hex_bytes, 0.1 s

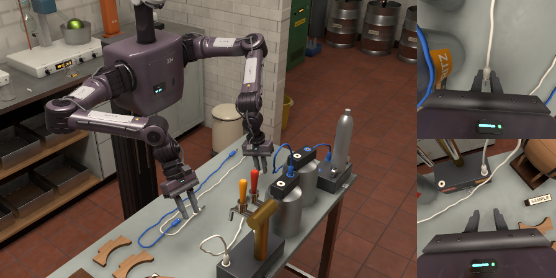R -74 885 1003, 33 87 -37, -75 1 -66, 32. L 186 965 1333, 19 98 -10, -90 21 39, 16. Base. Camera 1041, -1 52 85, 100 2 0

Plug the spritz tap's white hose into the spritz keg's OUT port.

800800800800800800B4B84177070983292A770FF0800800800
